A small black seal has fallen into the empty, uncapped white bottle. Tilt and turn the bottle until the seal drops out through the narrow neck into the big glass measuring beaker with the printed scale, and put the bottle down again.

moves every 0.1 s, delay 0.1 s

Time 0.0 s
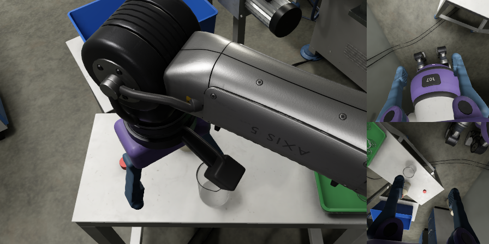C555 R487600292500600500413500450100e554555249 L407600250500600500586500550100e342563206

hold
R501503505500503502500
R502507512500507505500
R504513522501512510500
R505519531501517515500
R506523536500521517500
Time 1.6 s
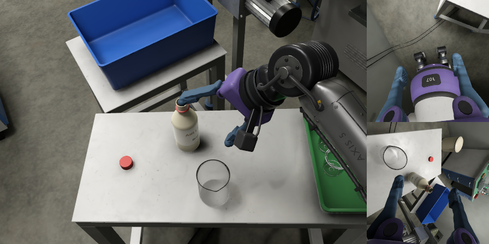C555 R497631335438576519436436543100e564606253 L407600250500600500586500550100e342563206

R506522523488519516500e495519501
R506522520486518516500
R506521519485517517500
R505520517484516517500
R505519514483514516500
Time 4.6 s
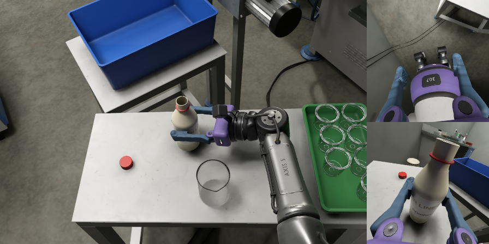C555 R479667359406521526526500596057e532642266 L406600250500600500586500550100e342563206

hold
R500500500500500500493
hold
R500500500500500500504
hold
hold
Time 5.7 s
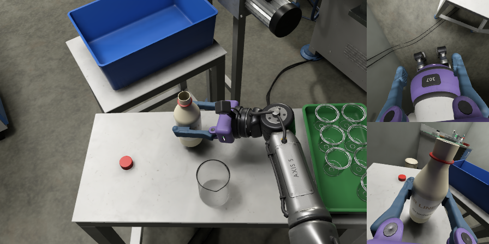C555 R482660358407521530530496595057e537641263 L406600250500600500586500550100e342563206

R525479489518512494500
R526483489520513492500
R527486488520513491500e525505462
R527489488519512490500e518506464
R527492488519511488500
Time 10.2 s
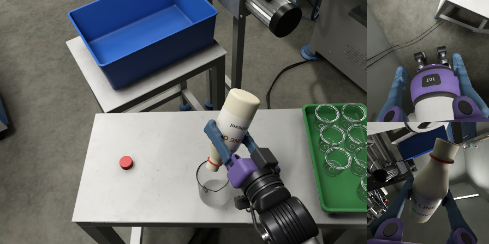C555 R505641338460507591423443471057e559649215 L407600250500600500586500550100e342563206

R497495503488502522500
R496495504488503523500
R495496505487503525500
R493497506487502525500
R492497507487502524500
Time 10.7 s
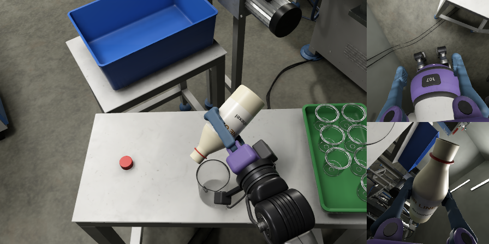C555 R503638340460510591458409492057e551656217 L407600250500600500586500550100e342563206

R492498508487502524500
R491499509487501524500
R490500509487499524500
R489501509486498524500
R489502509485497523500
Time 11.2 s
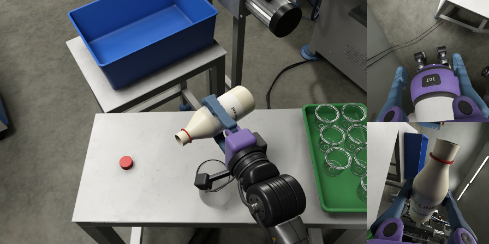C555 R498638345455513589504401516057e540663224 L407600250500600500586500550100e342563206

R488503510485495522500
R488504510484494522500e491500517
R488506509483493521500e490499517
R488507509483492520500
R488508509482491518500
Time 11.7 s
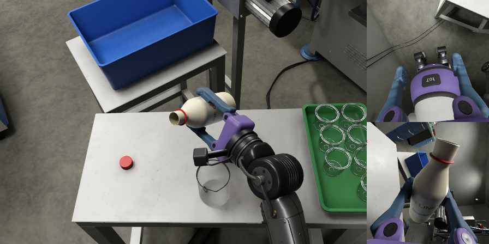C555 R491640350440516579540421546057e535664233 L407600250500600500586500550100e342563206

R488509509481490517500
R488510509481489516500
R489512508480489515500
R489514507479488513500
R490517507479486511500e489488528
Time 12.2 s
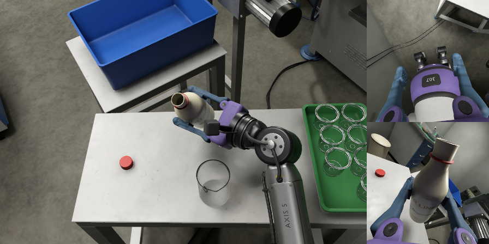C555 R485646355421518558547458578057e532660245 L407600250500600500586500550100e342563206

R491519506479486509500e487485530
R491522505480487508500
R493524505483489505500
R494526504488491503500
R496525502493495501500
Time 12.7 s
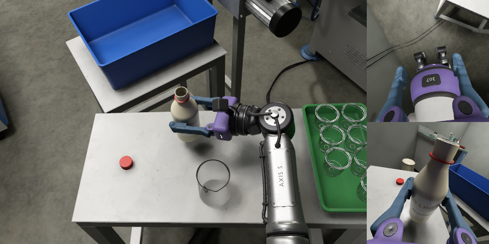C555 R480657358407520530530496595057e526651261 L407600250500600500586500550100e342563206

R498523501
R499518501
R500511501
hold
R500501500
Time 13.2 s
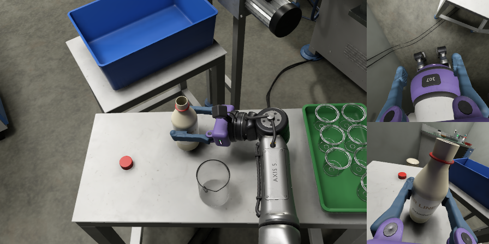C555 R479667359406520526527500596057e522649265 L406600250500600500586500550100e342563206

hold
hold
R500500500500500500529
hold
hold
hold
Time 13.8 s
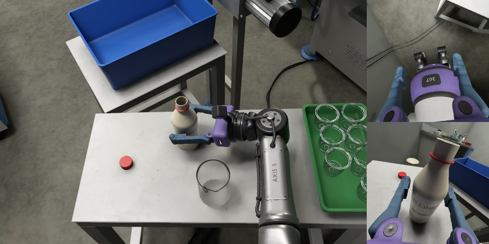C555 R479667359406521527527500596076e522649265 L407600250500600500586500550100e342563206

R501500500
R508498498
R518495496
R530490493499499500500
R538487491
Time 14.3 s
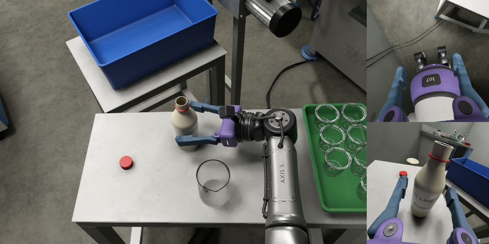C555 R485665358406520526527500596086e524649264 L407600250500600500586500550100e342563206

R539482490500500500500
R536480490
R529480492
R522482495
R512490497
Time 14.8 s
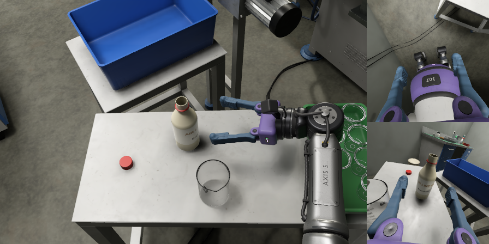C555 R503655352406521526527500596086e536645260 L406600250500600500586500550100e342563206

R504497499
hold
hold
hold
hold
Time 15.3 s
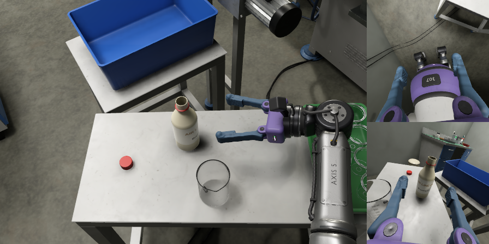C555 R505654352406521526527500596086e538644260 L407600250500600500586500550100e342563206

hold
hold
hold
hold
hold
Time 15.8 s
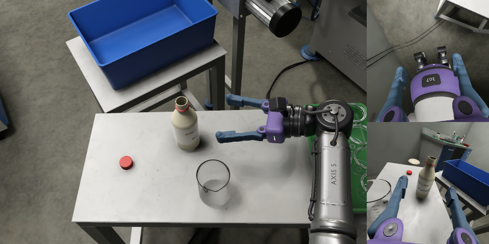C555 R505654352406521526527500596086e538644260 L407600250500600500586500550100e342563206

done
